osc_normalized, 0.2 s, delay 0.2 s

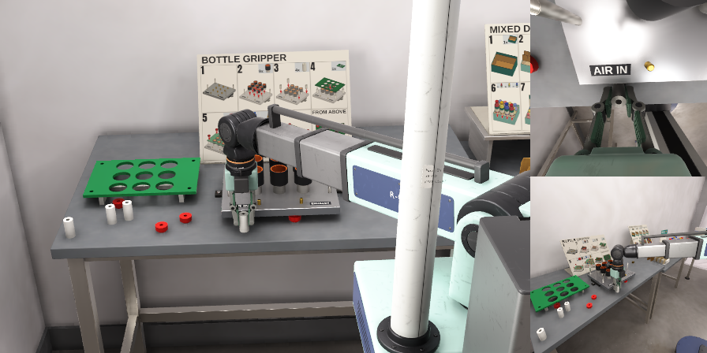R 595 407 36, 0 0 -100, -1 -100 0, 21. Camera -847 385 923, 88 -2 -48, -4 -100 -3

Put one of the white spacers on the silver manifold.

[0.141, 0.049, 0.207, 0.001, -0.002, -0.322, 0.79]
